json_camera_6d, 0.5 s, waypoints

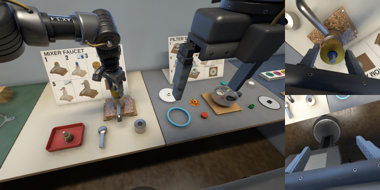R 122 -14 223, 0 70 71, 98 -14 14, 110. L -127 -22 571, 0 70 71, -78 -45 44, 61. Base. Camera 541, 0 -70 -71
{"right": {"position": [0.122, -0.014, 0.223], "rotation": [-0.199, -0.697, 0.689, 0.980, -0.139, 0.142], "gripper": 0.110}, "left": {"position": [-0.127, -0.022, 0.571], "rotation": [-0.627, 0.554, -0.548, -0.779, -0.448, 0.438], "gripper": 0.061}, "base": [0.000, 0.000, 0.000]}

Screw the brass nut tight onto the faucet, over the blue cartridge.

{"right": {"position": [0.122, -0.014, 0.222], "rotation": [-0.198, -0.697, 0.689, 0.980, -0.139, 0.141], "gripper": 0.110}, "left": {"position": [-0.127, -0.022, 0.570], "rotation": [-0.494, 0.617, -0.612, -0.869, -0.354, 0.345], "gripper": 0.041}, "base": [0.000, 0.000, 0.000]}
